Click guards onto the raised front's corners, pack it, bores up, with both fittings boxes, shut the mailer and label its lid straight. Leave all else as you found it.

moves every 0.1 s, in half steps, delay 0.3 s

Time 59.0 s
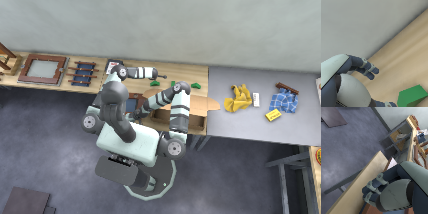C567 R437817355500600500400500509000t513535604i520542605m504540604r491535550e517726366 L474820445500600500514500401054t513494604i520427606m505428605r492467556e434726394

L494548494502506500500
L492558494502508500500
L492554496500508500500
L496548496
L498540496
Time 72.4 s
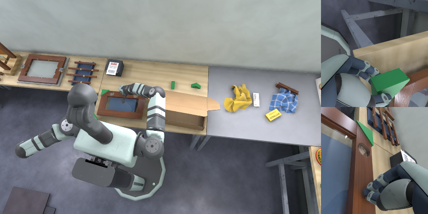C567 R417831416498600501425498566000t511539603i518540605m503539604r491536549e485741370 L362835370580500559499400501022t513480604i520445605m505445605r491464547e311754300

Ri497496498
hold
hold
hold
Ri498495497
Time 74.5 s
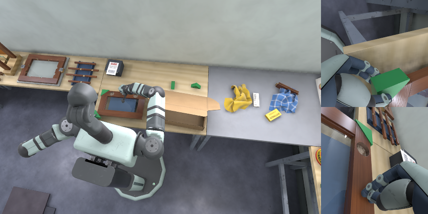C567 R416831417499600501425498566000t512541602i519536603m503537603r491536547e485741370 L368837374580502561502400500022t513480604i520445605m505445605r491464547e312758301

L510498508
L512500508
L510500506
hold
hold
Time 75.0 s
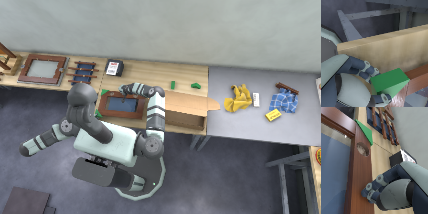C567 R416831417499600501425498566000t512541602i519536603m503537603r491536547e485741370 L370837375579502561502400500022t513480604i520445605m505445605r491464547e312759302

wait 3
L502500502
hold
L502502502
hold
hold
L502500502
R508528492 L506500506
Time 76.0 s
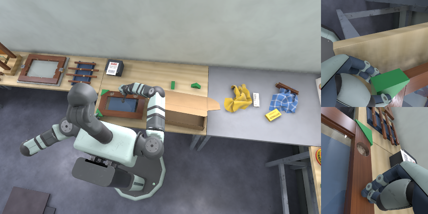C567 R417831417499600501425498566000t512541602i519536603m503537603r491536547e485741370 L371837376580501561502400500022t513480604i520445605m505445605r491464547e312760303

L510500508
L514500509
L514500509
L516500509
L516498511
L516498511
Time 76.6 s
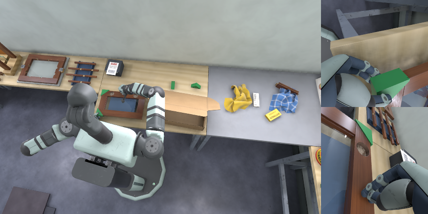C567 R416831417499600501425498566000t512541602i519536603m503537603r491536547e484742370 L372837377579502561502400500022t513481604i520446605m505446605r491464547e312761304

L518498511i498509497m500509496
Li498510497
L519498513
hold
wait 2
L518498511
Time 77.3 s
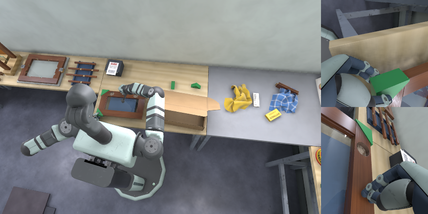C567 R417831417499600502425498566000t512541602i519536603m503537603r491536547e485742370 L372837377579502561502400500022t513481604i519447605m505447604r491464547e312762304

hold
hold
L521498513
R508530492
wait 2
L510494506t501483496i500506498m500505498
L502492500t500496500i500502500m500501500
L502494502t500501500i500501500m500501500
Lt500502500i499501499m500501499
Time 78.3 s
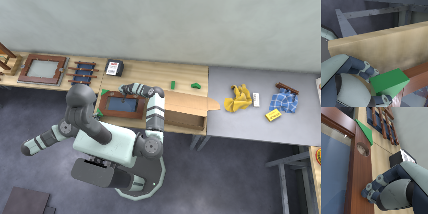C567 R417831417499600502425498566000t512541602i519536603m503537603r491536547e485742370 L372837378579501561502400500022t513481604i519447605m505447604r491464547e312762304

Lt500502500i499501499m500501499
L502496502t500502500i499500499m500500499
L492496492t500504500i500498500m500498500
R510526492 L479496483t500506500i500492500m500492500r500501503
R510508492 L471498477t500506500i500489500m499489500r501502505
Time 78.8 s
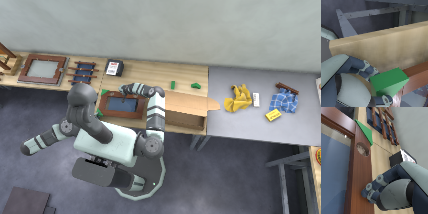C567 R416831417499600501425498566000t512541602i519536603m503537603r491536547e485742370 L372837377579502561502400500027t513483604i519443605m506444604r491464547e312761304

R508488492 L469496477t500503500r501502506
R504466494 L473488477i501496500r500501505
R502448498t502512494 L475476477i501500500r500500504
R500444498 L483456483
R500452498 L492444488m500501500r500500501
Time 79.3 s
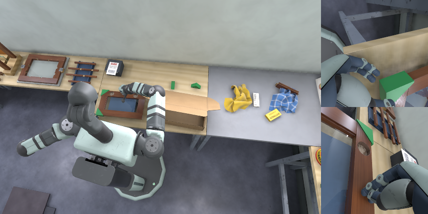C567 R417830416500600500425500566000t513542601i520538604m503538603r491536547e485740370 L366835373580502561502400501044t513489604i519432605m505433605r492466552e311756301

R502470498 L498436494
L498438496e505458478
Rt501505498i498498499m501498499r500501498 L500462496e505476484
R500500498t500496501i499502501m502502501
Rt500496501i500502501r500500501
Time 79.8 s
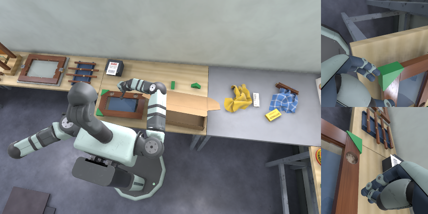C567 R417818416500600500425500566000t513542601i520538604m503538603r491536547e487731370 L362822370580502561502400501045t513489604i520432605m505432605r492466555e311743297

Rt499496501r500499503
Ri500499500r500498503
Rm500502501r500499503 L502498498
R502500498t498496500r500499502
Ri501500500m499502501
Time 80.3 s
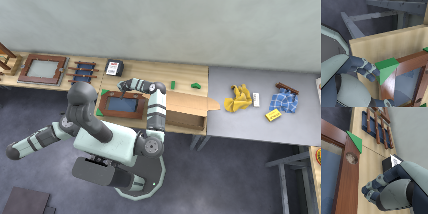C567 R417819416500600500425500566000t513540602i521541605m505539604r491536548e487730370 L362819370579502561502400500045t513489604i520432605m505432605r492466555e311740295

R502500498t497496500i501501500
hold
hold
R508494498500502502500t498496501i501503501m500503502 L472470505502498500500
R516486497498504504500t497489502i503510503m500510503r500500502 L445442514502496500500e500444494
R518482497498506504500t497475503i504522504m499525504r500499504 L437430514e500428502
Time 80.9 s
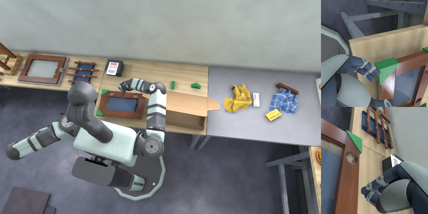C567 R417819416500600500425500566000t513539601i521539605m504538604r491535550e487731370 L362819370579502561502400500045t513489604i520432605m505432605r492466555e311740295

R518484495t497467502i502533502m499533503r500499504 L437428516
R518486497498504502500t500475500i500523500m500521500r500499503 L435428519500502498500
R518486497498504502500i498515498m501513498r500500502 L439434516500504498500
R512490496t501495500i498508498 L462458509
R504496496500502500500i498507498m501503499
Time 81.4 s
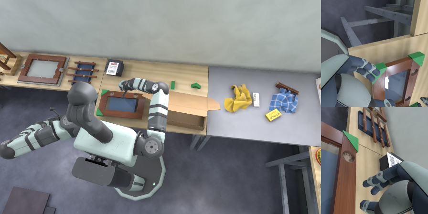C567 R421816416498600499427499568030t510517604i524559609m503561608r491534554e491729369 L349805374578502562502400500045t513489604i520432605m505432605r492466555e312727294

Rt501500501i499506498 L500498498
Ri500506498
Rt501501500i500505498
Ri500504498
Rt501501500i500503497
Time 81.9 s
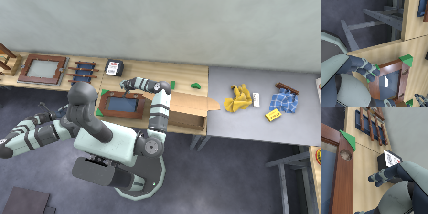C567 R423814416497600498429499570056t511504604i521572608m505573606r491534556e493727369 L340796376580501561501400500045t513489604i520432605m505432605r492466555e313722294

Rm501500500 L502500496
R502498498
Ri499499499 L502498496
hold
hold
B502497501
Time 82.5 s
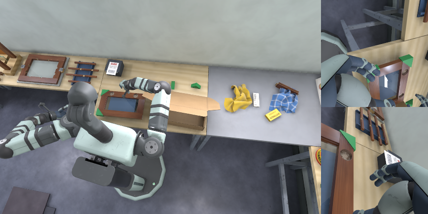C567 R423814416497600498429499570056t512505604i520575605m505573606r491534556e493727369 L340797376579501561501400500045t513489604i520432605m505432605r492466555e313722294

B510489504
B520478509
R510502502500500502500 B529468513
B534461515
B538458516
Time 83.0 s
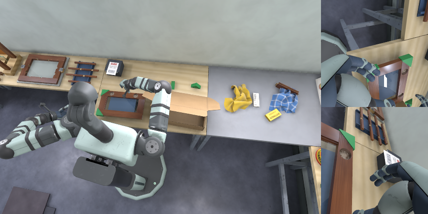C567 R424814417498600499428500570055t512505604i520573606m506573606r491534556e495727370 L342797376579500561501400500045t513489604i520432605m505432605r492466555e315722294

B538459517
L494502498500500500500 B534462516
B527469512
B519479508
R498496494 L498498492
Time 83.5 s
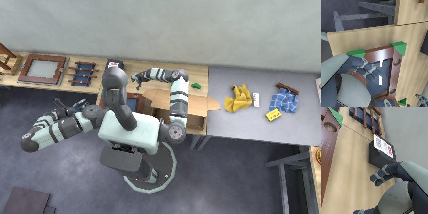C567 R446814432497600498424499565055t512505604i520573606m506573606r491534556e519727389 L367796386575501566502400501045t513489604i520432605m505432605r492466555e345722301

hold
hold
hold
hold
hold
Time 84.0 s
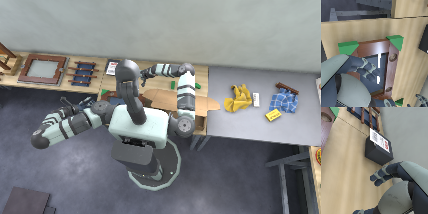C567 R449814434497600498423499564055t512505604i520573606m506573606r491534556e523727394 L370797387574501567501400500045t513489604i520432605m505432605r492466555e351721303

hold
hold
hold
hold
R551496520494516510500
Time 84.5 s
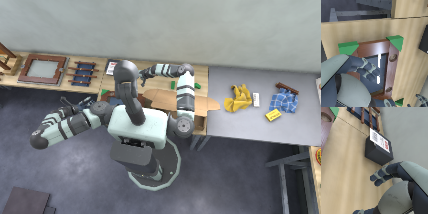C567 R450814435497600498423499564055t512505604i520573606m506573606r491534556e524727394 L371796388574501567502400500045t513489604i520432605m505432605r492466555e351721303

R602496542489534518500
R626498543487538523500
R625500535489538522500
R623502527491538520500e589522469
R619504517491536516500e587522461
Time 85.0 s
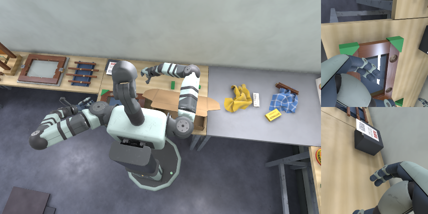C567 R462814441488599494434497575055t512505604i520573606m506573606r491534556e533728392 L371797388574501567501400500045t513489604i520432605m505432605r492466555e351721303

R623506511491534516500
R624508505493534516500
R628510497495534514500
R626508491495534514500
R624510485494532512500
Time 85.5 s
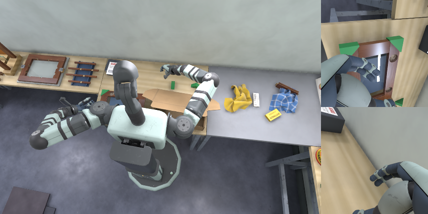C567 R495815447468595492464495593055t512505604i520573606m506573606r491534556e557733383 L371797388574501567501400500045t513489604i520432605m505432605r492466555e351721303

R623510479494532512500e558518436
R619508473496532512500e553514434
R619508465498532510500e547510434
R619506461498530508500e541504432
R610508458496528506500e535508435
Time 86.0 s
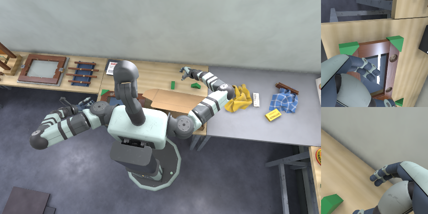C567 R528818445455589499495498600055t512505604i520573606m506573606r491534556e575736367 L371797388574501567501400500045t513489604i520432605m505432605r492466555e351721304

R567504471498518504500e520504459
R522502489
R500498500
hold
hold
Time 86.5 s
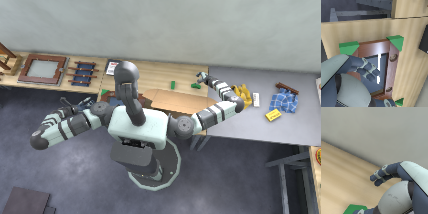C567 R553819437451586509518500598055t512505604i520573606m506573606r491534556e585738351 L371796388574501567502400500045t513489604i520432605m505432605r492466555e351722303

hold
R504524498500502500500
R506548502500506500500
R506558502500506500500
R504554502502504500500
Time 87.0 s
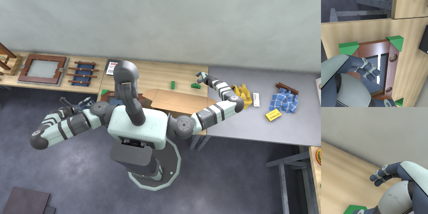C567 R553821437451587509518500598055t512505604i520573606m506573606r491534556e585739352 L371796388574501567501400500045t513489604i520432605m505432605r492466555e351722303

R504548500502504500500
R502540498
R502534498
R500530498
R500530498
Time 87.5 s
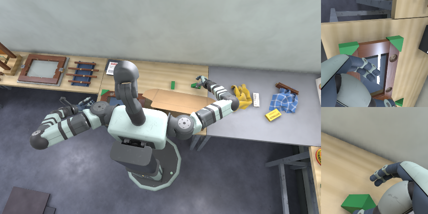C567 R554835438451586511522500598055t512505604i520573606m506573606r491534556e582747356 L371796388574501567501400500045t513489604i520432605m505432605r492466555e351722303

R500528498
R502518498
R500506498
hold
hold
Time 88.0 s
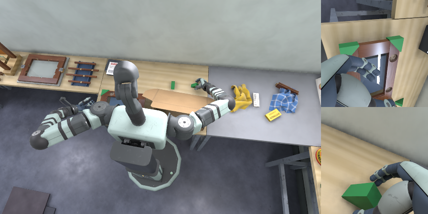C567 R554843438451586511522500598055t512505604i520573606m506573606r491534556e579751358 L371797388574501567501400500045t513489604i520432605m505432605r492466555e351722303

Rt500505501i500498500m500496500
Rt500506501i500496500m500495500
Rt500505500m500495500
Rt500504500i500496500m500495500
Rt500503500i500496500m500494500
Rt500504500i500495500m500494500
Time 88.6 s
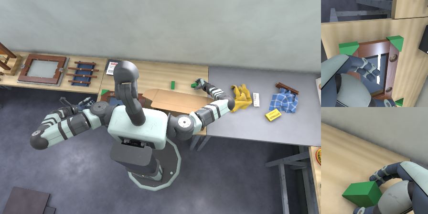C567 R554843438451586511522500598047t513510605i520570606m506569606r491534556e579752358 L371797388574501567501400500045t513489604i520432605m505432605r492466555e351722303

Ri500495500m500494500
Rt500504500i500494500m500494500
Rt500504500i500494500m500494500
Rt500504500i500494500m500494500
Rt500505500i500494500m500494500
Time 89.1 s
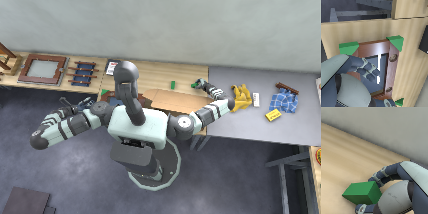C567 R554843438451586511522500598035t513515605i520563606m506561606r491534556e579752358 L371796388574501567501400500045t513489604i520432605m505432605r492466555e351722303

Rt500501500i500494500m500498500
Ri500494500m500499499
Rt500506499i500497499m500496498
Rt501516496i499495498m499492497r500500498
Rt502525493i499491497m499489496
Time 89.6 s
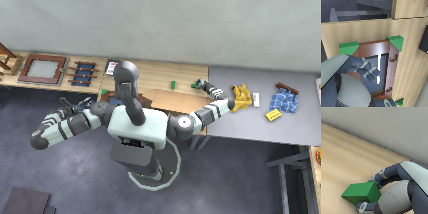C567 R554843438451586511522500598025t513517605i520555606m506555606r491534556e579752358 L371796388574501567501400500045t513489604i520432605m505432605r492466555e351722303

Rt502526492i499489496m499488495r500500497
hold
Rr500500498
Rr500500498
Rr500500498
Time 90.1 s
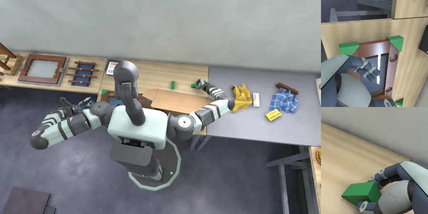C567 R554843438451586511522500598022t513519605i520554605m505554605r491534553e579752358 L371796388574501567501400500045t513489604i520432605m505432605r492466555e351722303

hold
Rr500500498
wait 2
Rr500501498
R500490498
R500478498
R500460498
R500444498r500501499
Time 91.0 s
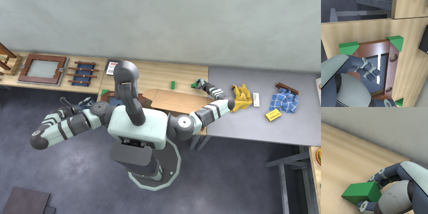C567 R554843438451586511522500598022t513519605i520554605m505554605r491534549e579752358 L371796388574501567501400500045t513489604i520432605m505432605r492466555e351722303

R500434498e519464477
R500428500
R500444498
R500472498
R500494498
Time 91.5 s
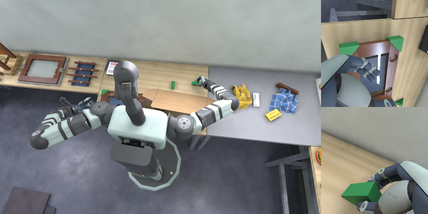C567 R554830438451587511522500597022t513519605i520554605m505554605r491536547e584743353 L371797388574501567501400500045t513489604i520432605m505432605r492466555e351722303

hold
hold
hold
R490454500500504504500 Lt500498500i500502500m501501500
R480408505500506508500 Lt500495500i500505500m501504500
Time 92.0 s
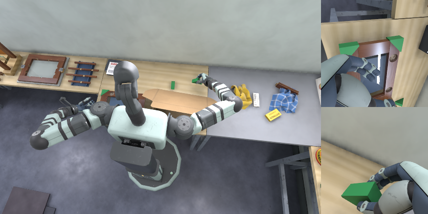C567 R554824438451587511522500598022t513519605i520554605m505554605r491536547e584741352 L371797388574501567501400500045t513489604i520432605m505432605r492466555e351722303

R476392505500508508500
R476396505500508508500 Lt500495500i500505500m500504500
R472398505500508512500 Lt500496500i500505500m500504500
R466400507501510514500e503476486 Lt500496500i500504500m500504500
R458400508501514516500e502478490 Lt500496500i500504500m500504500
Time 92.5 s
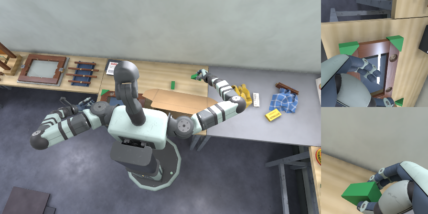C567 R550806439448584514527501596022t513519605i520554605m505554605r491536547e587731347 L371796388574501567501400500036t513485604i520437605m506436605r492466555e351722303

R454406506501516520500e498472496 Lt500496500i500504500m500504500
R446410506501518524500t503524492i498488496e496472500 Lt500496500i500504500m500504501
R438416506501520528500 Lt500496500i500504500m500504501
R430426505499524534500 Lt499496500i500504500m500505500
R430438503499526536500 Lt499496500i500504500m500506500
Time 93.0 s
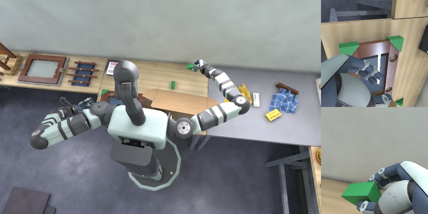C567 R539779441438575522539505592022t513519605i520554605m505554605r491536547e587724345 L371797388574501567502400500024t513479604i520443605m506442605r492466555e351722304

R456464500499518524500 Lt500496500i500504500m500506500
Lt500496500i500505500m500505500
Lt500495500i500505500m500506500
Lt500495500i500505500m500506500
R502498496 Lt500495500i500505500m500506500
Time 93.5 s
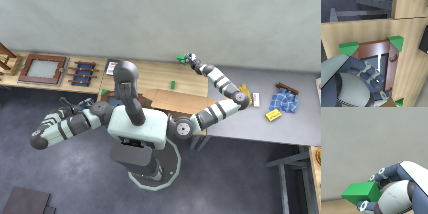C567 R524764443427559534552517584022t513520605i520554605m505554605r491536547e585720348 L371797388574501567501400500013t512474605i520449605m506449606r492466555e351722304

Lt500495500i500505500
Lt500495500 B497501500
R500500498 Lt500497499i499502499m499502499 B490503500
Lt501490496i498505498m499506497r500500499 B479506499
Lt501489496i498506498r500500497 B467510499
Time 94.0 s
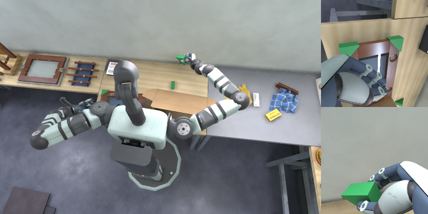C567 R524764443426558534552517583022t513520605i520554605m505554605r491536547e585720348 L371796388574501567501400500000t513467605i521456606m506457606r492466555e351721304

Lt500496499i499503500m500502499 B456513499
Lr500500498 B448516499
Lr500500498 B443518498
Lt500496499 B440518498
Lt501496499i500501500r500499500 B437519498
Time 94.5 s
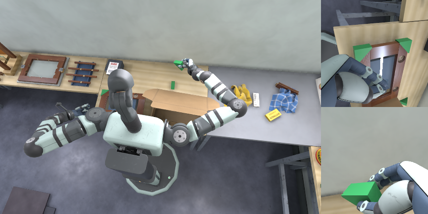C567 R519764431426558534553518583022t513520605i520554605m505554605r491536547e579720334 L365796376574502567502400501000t513464604i520458606m505459605r492466553e345721291

Lr500500501 B438519498
B442518498
B447516499
Lr500500501 B455514499
B462511499
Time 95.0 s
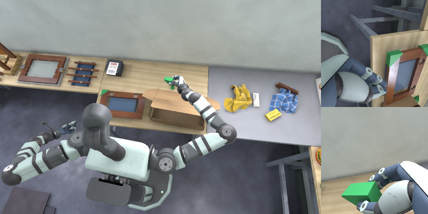C567 R503764400427558535553517583022t513520605i520554605m505554605r491536547e562720304 L349796346575501567501400500000t513465605i520459605m505459605r492465552e328721262

B473508499
B485505500
hold
Rt502524492m500489496
hold
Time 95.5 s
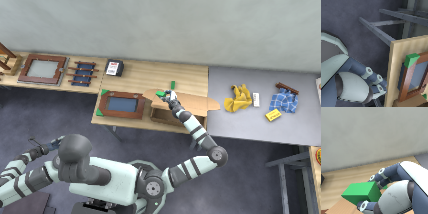C567 R491763377427558535554517583022t513520605i520554605m505554605r491536547e550720281 L337796324575501566501400500000t513465605i520458605m505459605r492466553e316722240

hold
hold
hold
hold
hold
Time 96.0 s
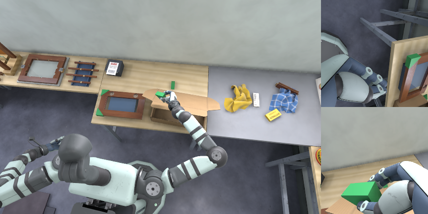C567 R491765378427558535554518583022t513520604i520554605m506554606r491536547e550720282 L337797325575502566502400501000t513465605i520458605m505459605r492466553e316722241

hold
hold
hold
hold
R492460500500502504500 L519504523510518512500
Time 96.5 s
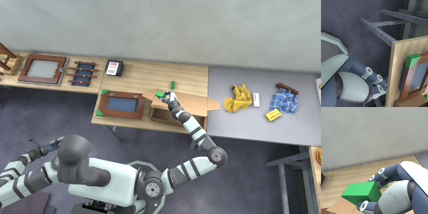C567 R491764378427558535554517583022t513520604i520554605m506554606r491536547e550720281 L337797324575501566501400500000t513465605i520458605m505459605r492466553e316722240

R484424507500504510500 L540508550519536523500
R474414511501506514500 L546512562523542527500
R466420511501508518500 L544512562523540525500
R462428509499510524500 L544508560523540525500
R460438506499512528500 L546508556525542525500
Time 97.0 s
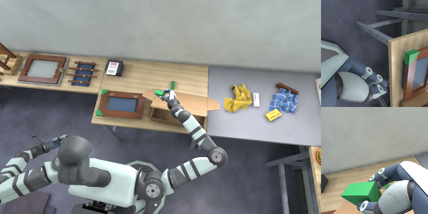C567 R489756378425556536554519582022t513520604i520554605m506554606r491536547e549717282 L341797329583504556510401492000t513465605i520458605m505459605r492466553e312723247

R454456506497516532500 L548508556527542525500
R448476504497518536500 L548508558527542525500
R452500500495518538500 L546508558527542523500
R456518496494520540500e493518526 L548508556527542523500
R462526491493522538500e493522528 L550506556527542523500
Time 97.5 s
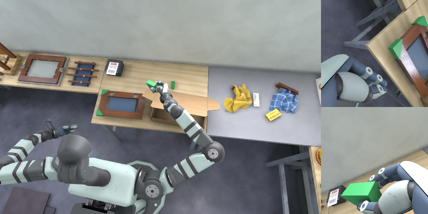C567 R477737382419536546557535574022t513520604i520554605m506554606r491536547e544709288 L355802346597518519524411461000t513465605i520458605m505459605r492466553e305729272

R465532487491520536500 L548506554527540523500
R467536483491520536500 L548506554529542521500
R469540481489522536500 L548506554529542521500
R473544481489524536500 L548506554529542521500
R477546479489524534500 L548506552529540519500
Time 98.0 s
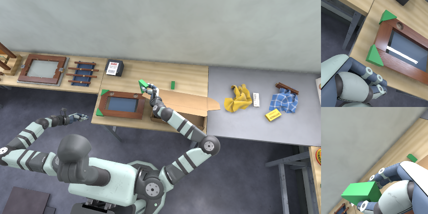C567 R466742381420513558554557562022t513520604i520554605m506554606r491536547e542713293 L366805360593535490520427434000t513465605i520458605m505459605r492466553e305735289

R479550475487524535500 L548506550529542519500
R481554473485524533500 L548506548529542521500
R483562469485524533500 L550506550531542519500
R485568467485524533500 L550506550531542519500
R487572466485524531500 L548506548531542519500e550512562
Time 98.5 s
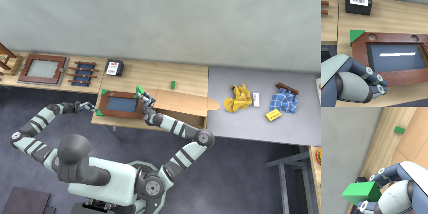C567 R459755376435494576542581542022t513520604i520554605m506554606r491536547e536718303 L379808376574559466497453412000t513465605i520458605m505459605r492466553e315741314

R489576466485524529500 L548506548531542519500
R489582466483524527500e465554537 L550506546531542517500
R491584466485524525500 L550506546533540517500
R493586466487522523500 L548508546533542517500
R495588468489518518500 L548508546533542517500
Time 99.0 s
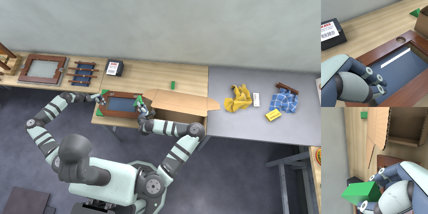C567 R455775369456491589524595522022t513520604i520554605m506554606r491536547e528729313 L391811390547580462467476409000t513465605i520458605m505459605r492466553e328743331

R497588472489516516500 L550506546533542517500
R497586474489514514500 L548506542533540519500
R495588474490512512500 L548506542533540517500
R495586478492512510500t503524492i498487495 L546508542533540517500
R497586480492512510500 L544508544533542517500
